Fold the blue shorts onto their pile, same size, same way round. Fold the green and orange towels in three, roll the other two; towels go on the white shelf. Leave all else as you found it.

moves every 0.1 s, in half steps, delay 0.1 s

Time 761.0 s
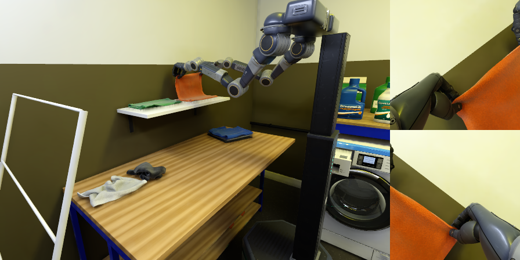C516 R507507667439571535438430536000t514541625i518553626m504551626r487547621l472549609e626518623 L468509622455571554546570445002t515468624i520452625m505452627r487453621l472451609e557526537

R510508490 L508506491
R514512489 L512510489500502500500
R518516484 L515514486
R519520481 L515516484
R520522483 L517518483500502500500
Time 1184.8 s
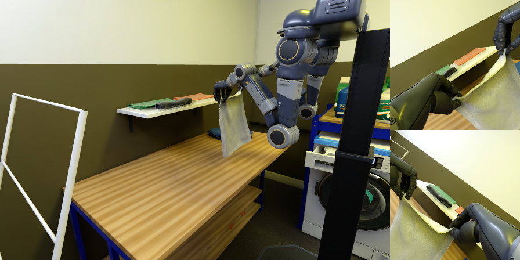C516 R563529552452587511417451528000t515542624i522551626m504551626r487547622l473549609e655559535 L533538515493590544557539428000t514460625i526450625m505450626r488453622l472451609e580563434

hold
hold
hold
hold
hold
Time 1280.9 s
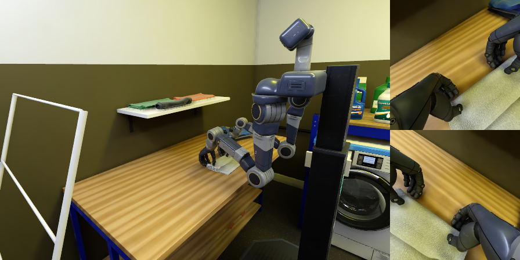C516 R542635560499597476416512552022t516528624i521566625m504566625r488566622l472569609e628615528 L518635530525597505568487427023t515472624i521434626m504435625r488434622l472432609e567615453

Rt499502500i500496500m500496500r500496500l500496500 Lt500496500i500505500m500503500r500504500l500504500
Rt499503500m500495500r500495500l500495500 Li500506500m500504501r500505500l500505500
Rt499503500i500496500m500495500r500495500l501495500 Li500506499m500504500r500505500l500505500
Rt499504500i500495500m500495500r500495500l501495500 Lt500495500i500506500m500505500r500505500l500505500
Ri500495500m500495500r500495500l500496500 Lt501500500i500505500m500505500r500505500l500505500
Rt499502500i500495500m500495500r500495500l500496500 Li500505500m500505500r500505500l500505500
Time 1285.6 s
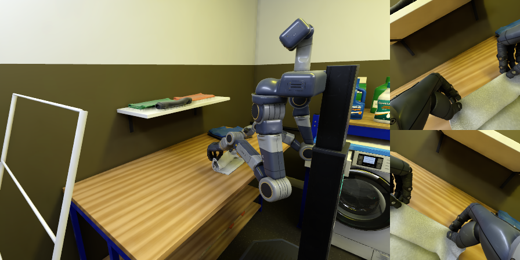C516 R549623554466594499423473557000t519533625i521550626m507547626r487547622l472549609e654613515 L525623524494594534572527436002t515468624i521450625m504451625r487451622l473451609e572612421

R519488489506502511500 L516488485509496508500e496486458
R520490487507504510500 L516490485509496508500e496482454
R519492486507504510500 L517492483509498508500e502480456
R518494487507502510500 L517492483509498508500e506480458
R518494487507502510500 L516496485509498508500
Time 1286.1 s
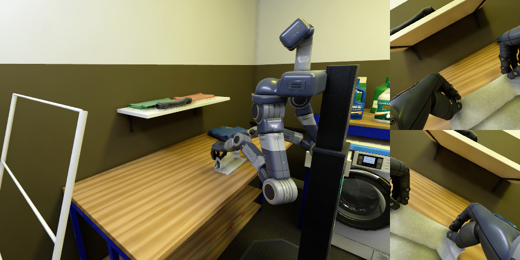C516 R553621551457590505427462557000t519534625i521550626m507547626r487547622l472549609e665609510 L529621520487590541571538440002t515468624i521450625m504451625r487451622l473451609e572608410

R516496491506502508500m498492495 L514498489506498508500
R512498493502502506500 L510498490505498506500
R506500495 L505498494
R503500498501500502500
R501500502
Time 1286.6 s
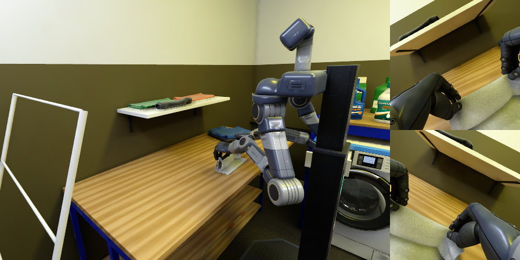C516 R555620549453588508430457557000t519534625i521550626m504547625r487547622l472549609e670606507 L531620519482588544570543443002t515468624i521450625m504451625r487451622l473451609e573605405

hold
hold
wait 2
R506500498 L504500495501500502500
R510502493502502503500 L508502491502498503500
R514502489504502505500 L513502488504498505500
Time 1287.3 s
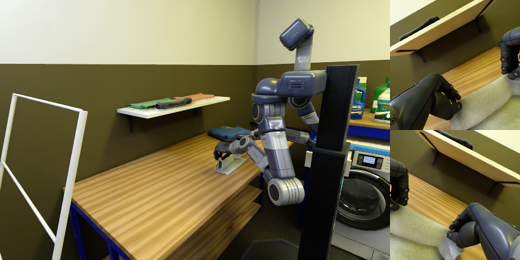C516 R556620548452587509430456557000t519534625i521550626m504547625r487547622l472549609e672604505 L532620518481587545570544443002t515467624i521450625m504451625r487451622l473451609e574604404

R520504487505502506500 L516504485506498505500
R522506486505502506500 L517506483506498505500
R521508485505502506500 L519508481505498506500
R520510487506502508500 L520510483506498508500e519478476
R520512487506502508500 L518512484508498507500
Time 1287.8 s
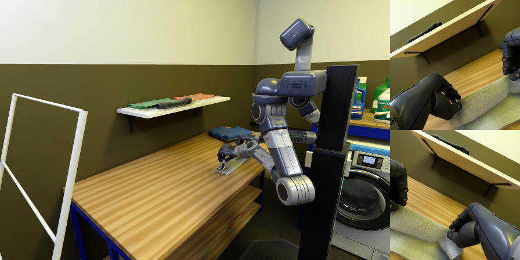C516 R561622545447583514434449556000t519534625i521550626m504547625r487547622l472549609e679597496 L537622514476583550568551447002t515467624i521450625m504451625r487451622l473451609e578598397

R520514487505502506500 L515514484506498505500
R519516486505502506500 L516514485504498505500
R518518487505502506500 L516518485505498506500
R516520488503502508500 L516520485505498506500
R516520491503502508500 L515520486506498505500
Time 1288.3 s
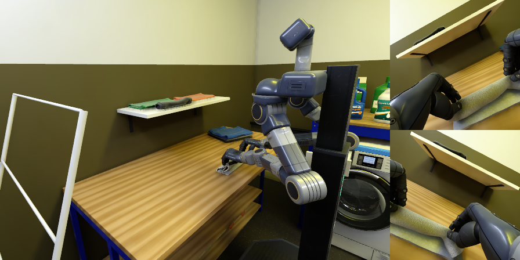C516 R565626541441579518439442554000t519534625i521550626m504547626r487547622l472549609e679587483 L541626511471579553565557451002t515467624i521450625m504451625r487451622l473451609e583593392

R516520491505502506500 L512520489506498505500e501490492
R512522493505502506500 L510522490505498506500
R511520494505502506500e478484467 L508520491505498506500
R509516496504502505500 L508516494505498504500
R508514497502502503500 L505510496504498502500
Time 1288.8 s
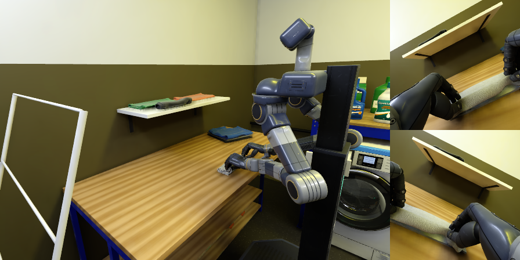C516 R568630538437575522443437553000t519534625i521550626m504547626r487547622l472549609e674582473 L544631508466575557563563455002t515467624i521450625m504451626r487451622l473451609e581592391

L500506497
hold
L500504500498500501500
hold
Rt500530487l500501500 Lt503471489i498518492l500499500
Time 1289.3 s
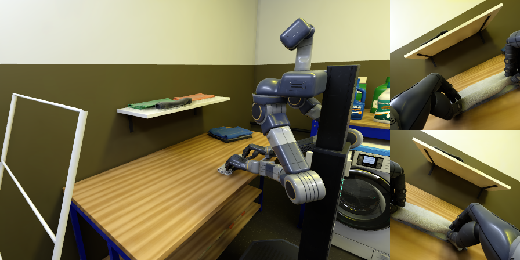C516 R569631538437574523444436552000t519534625i521550626m504547626r487547622l472549609e674582472 L544631508465574558563564456002t515467624i521450625m504451626r487451622l473451609e580592391

R503500500499500498500t498516494i500496498m499506500r499511503l497511503 L503500498t502485496i500503499m500495500r499490502l496490502
R505498496498500497500t497486501i501526503m499531503r498531503l497528503 L506500495498500497500t500514502i501475503m500470503r498472503l496471502
R510496493496500495500t496464500i500541501m500542501r499543500l499539499 L510498493494500495500t500534500i501457501m500460500r499459500l499457497
R512494489495498494500t498460500i500542498m501538498r500536497l503534494 L512494493492502493500t500538500i499453498m501462498r500465497l503466495
R513492488493496490500t499475498i499523496m501521497r502520497l503519495 L516490491491504492500t500524498i499473496m500479497r502480496l503484496
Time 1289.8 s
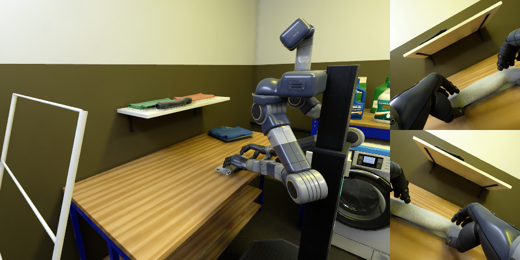C516 R570631536439577520441439554068t515506626i521589627m504588627r486590624l470589609e676580473 L546631507468577555565561454066t515493626i522414629m504411627r485411624l470409609e582590389

R514490489490496487500i500508498m500509498r502508498l502509496 L518490487489504488500t500512498i499488496r502492498l502494497
R513488490490496483500t500495499r501503499 L514490492488504487500t499508499l501496498
R506486495490496483500t500499500 L508488497486504485500t500503499i500498498
R501486502490496483500l500501500 L500484500484504485500t500499500
R498484504489496481500 L495480504484504485500l500501500
